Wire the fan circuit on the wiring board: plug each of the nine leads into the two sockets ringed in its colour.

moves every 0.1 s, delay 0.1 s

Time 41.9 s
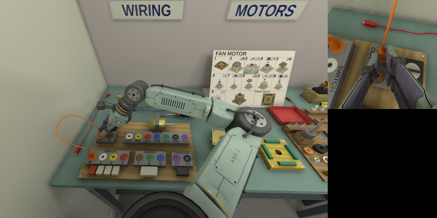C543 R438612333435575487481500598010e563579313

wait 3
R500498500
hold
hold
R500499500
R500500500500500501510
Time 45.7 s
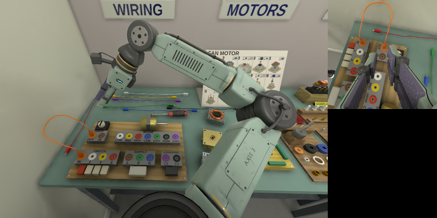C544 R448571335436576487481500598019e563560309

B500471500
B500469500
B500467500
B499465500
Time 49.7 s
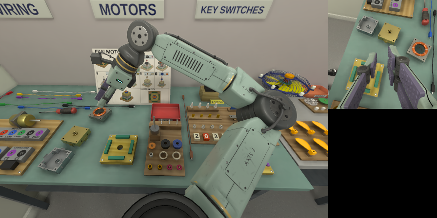C543 R448571335436576487481500598019e564560309

hold
hold
hold
hold
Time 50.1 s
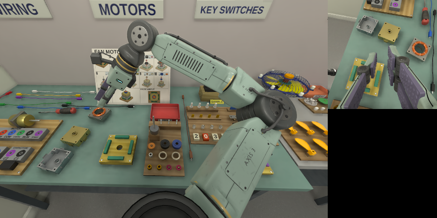C543 R448571335436576487481500598019e564560309

R511500507500497498500
R524502515501494495500
R538504526503488490500
R547506532505483485500
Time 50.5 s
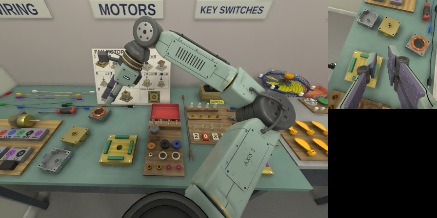C544 R455572339440579485475500597019e564561309

R552506535506481484500e488489508
R555506537508480483500e489487506
R555506536509480484500e491477500
R556507536510479484500e493474496
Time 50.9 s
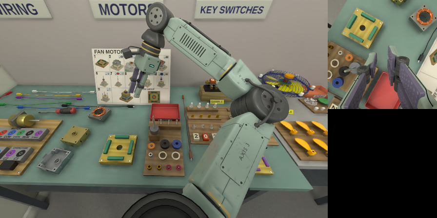C544 R477574354464591480449499586019e560558312

R556507535511480484500e495480496
R557507536513479485500e498480492
R556507535514480487500e503483489
R556506536515480487500e507491489
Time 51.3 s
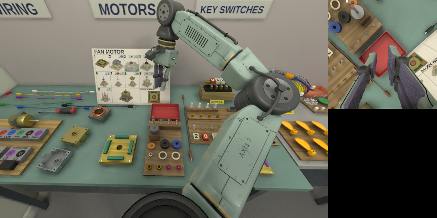C544 R500577369488599488426500568019e559549310

R553506538515480488500e508499492
R548508543516479490500e508504494
R532510550517479491500e502508502
R517515555518479492500e499513507
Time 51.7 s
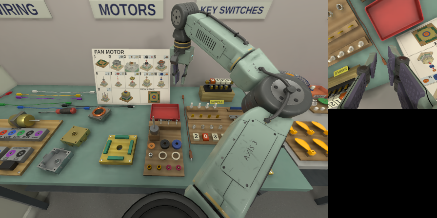C544 R521580385503600508410499544019e561548307

R509531547518479493500e508525503
R511548534518480495500e522538493
R513553521517482497500
R513548513515485498500
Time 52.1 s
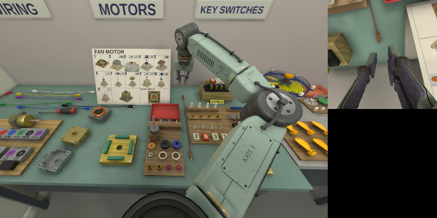C544 R526595402505594533401500516019e565558307

R510539509511489499500
R507528506506493500500
R503515503
hold
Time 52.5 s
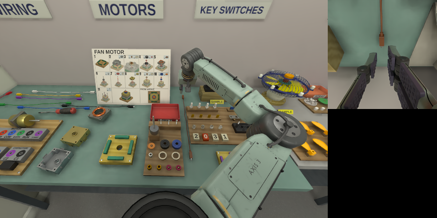C544 R529610406501589545400500502019e573572302

hold
hold
R500507501e500500500
R500514501e501503499
R501518501
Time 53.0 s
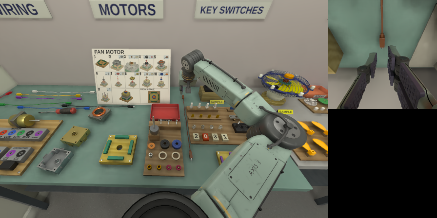C544 R529611406501589545400500502019e573573301

R500517501
R500515500
R500513500
R500509500
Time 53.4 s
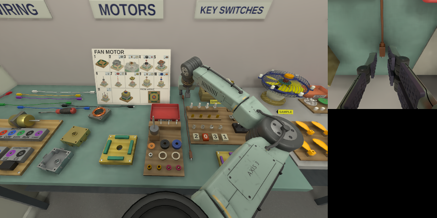C544 R530618406501589545400500502019e574576301

R500506500
R500503500
hold
R500501500500500500481
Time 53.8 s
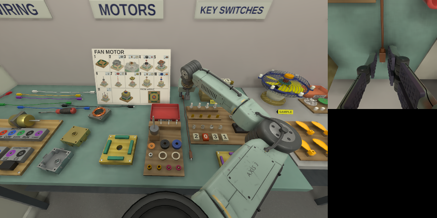C543 R530621406501589545400500502019e574578301

hold
hold
hold
hold
